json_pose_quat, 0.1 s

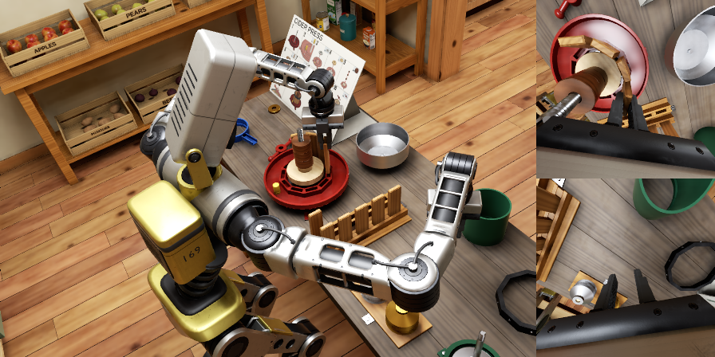R 441 -379 152, 0 1 -100, 65 -76 0, 30. L 447 51 170, 0 0 -100, 71 -71 0, 10. Base. Camera -253 -817 1139, 36 63 -69, 78 -61 -16
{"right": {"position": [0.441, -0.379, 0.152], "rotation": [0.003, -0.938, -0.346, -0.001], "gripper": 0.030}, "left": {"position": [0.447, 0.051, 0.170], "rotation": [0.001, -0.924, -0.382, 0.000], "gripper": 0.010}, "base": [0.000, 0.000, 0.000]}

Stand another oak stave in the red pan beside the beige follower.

{"left": {"position": [0.447, 0.051, 0.166], "gripper": 0.000}}
